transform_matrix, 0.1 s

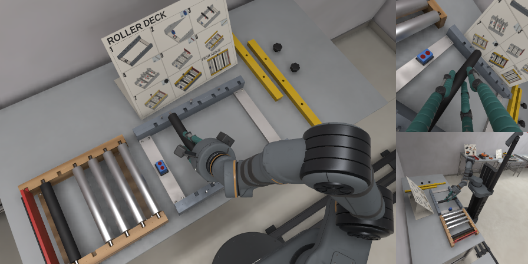R 527 82 944, 66 2 -75, 75 2 66, 36. Base. Camera 252 252 1783, 32 -23 -92, -49 -87 5
matrix: -0.026 0.752 0.658 0.527 1.000 0.019 0.019 0.082 0.002 0.659 -0.752 0.944; gripper: 0.036
base: 0.000 0.000 0.000

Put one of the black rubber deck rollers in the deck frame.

matrix: -0.026 0.752 0.659 0.527 1.000 0.019 0.019 0.082 0.002 0.659 -0.752 0.936; gripper: 0.031
